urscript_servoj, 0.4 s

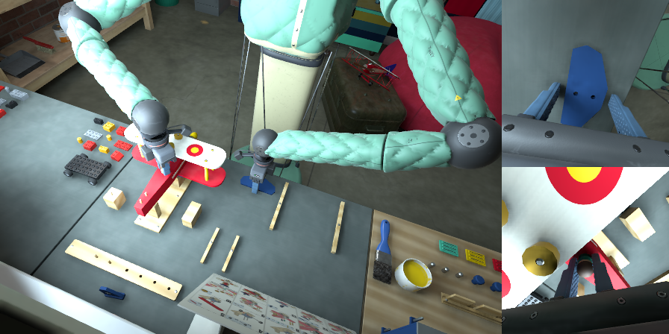R joints 49 47 -71 113 61 -89 92, 651 -195 147, 0 0 -100, 50 86 0, 21. L joints 70 34 -120 118 -128 65 7, 485 76 13, 0 0 -100, -100 1 0, 76. Torso joints 841. Base. Camera 1080 187 854, -60 -15 -78, -35 93 9
servoj([0.8613, 0.8288, -1.2363, 1.9809, 1.0560, -1.5530, 1.6003]) # right
rq_move(206) # right
servoj([1.2259, 0.5978, -2.0870, 2.0674, -2.2294, 1.1404, 0.1232]) # left
rq_move(80) # left
set_torso([0.841])
set_base([0.000, 0.000, 0.0000])

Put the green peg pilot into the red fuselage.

rq_move(164) # right
servoj([1.2250, 0.6004, -2.0859, 2.0675, -2.2282, 1.1357, 0.1201]) # left
rq_move(215) # left
set_base([0.000, 0.000, 0.0001])
